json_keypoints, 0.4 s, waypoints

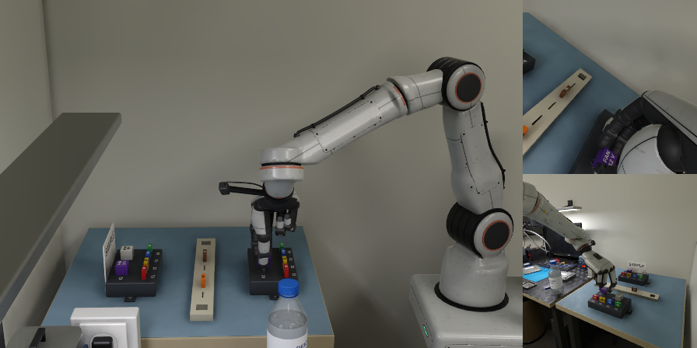R 560 52 79, 2 0 -100, 8 -100 0, 22, tips 22 45 177, 34 89 178, 9 88 178, -14 61 80, -31 60 72. Camera 537 1444 734, 2 -95 -31, -100 -2 1
{"arm": {"points": [557.7, 52.0, 198.5, 557.9, 73.0, 78.5, 561.2, 30.8, 78.6], "thumb": [22.0, 45.3, 177.0], "index": [34.0, 89.4, 177.6], "middle": [8.6, 88.5, 178.3], "ring": [-14.2, 60.6, 79.7], "little": [-31.2, 59.6, 72.4]}}

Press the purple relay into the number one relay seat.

{"arm": {"points": [559.4, 52.6, 187.8, 559.2, 66.4, 67.8, 562.9, 39.5, 67.8], "thumb": [22.7, 64.4, 171.4], "index": [32.7, 81.3, 175.1], "middle": [8.2, 78.6, 174.4], "ring": [-15.0, 60.2, 80.1], "little": [-30.5, 59.3, 72.6]}}
